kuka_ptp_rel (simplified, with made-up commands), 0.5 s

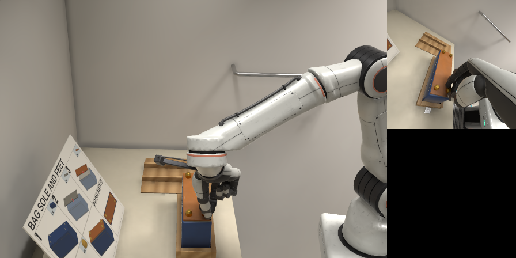R joints -27 14 103 -63 104 99, 522 94 140, 1 0 -100, -12 -99 0, 4, tips 12 55 174, 34 85 178, 8 76 174, -14 57 87, -30 57 78. Torso joints 435. Base. Camera 431 1058 862, 12 -89 -45, -99 -16 4

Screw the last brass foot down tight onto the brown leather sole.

PTP_REL {A1 2.87, A2 -19.80, A3 22.69, A4 3.95, A5 -44.88, A6 -26.42}
GRIP(5.5)
SET_thumb({thumb_x 7.9, thumb_y 0.7, thumb_z 2.0})
SET_index({index_x 0.0, index_y -3.8, index_z 0.1})
SET_middle({middle_x 0.8, middle_y 1.6, middle_z 3.3})
SET_ring({ring_x 0.2, ring_y 0.4, ring_z 6.6})
SET_little({little_x -0.4, little_y -1.0, little_z 6.0})
